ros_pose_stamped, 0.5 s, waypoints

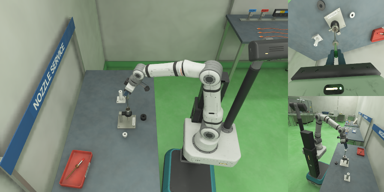R -64 -528 301, -10 -41 -91, 97 -23 -1, 11. Base. Camera 848 -293 1244, -69 -9 -72, -14 99 0
pose: {position: {x: -0.0635, y: -0.5277, z: 0.3013}, orientation: {x: 0.765, y: 0.607, z: -0.172, w: 0.132}}
gripper: {position: 0.0111}
base: {forward: 0.0000, left: 0.0000, turn_left: 0.000}

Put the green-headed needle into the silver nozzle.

pose: {position: {x: -0.0636, y: -0.5281, z: 0.2327}, orientation: {x: 0.764, y: 0.607, z: -0.172, w: 0.132}}
gripper: {position: 0.0000}
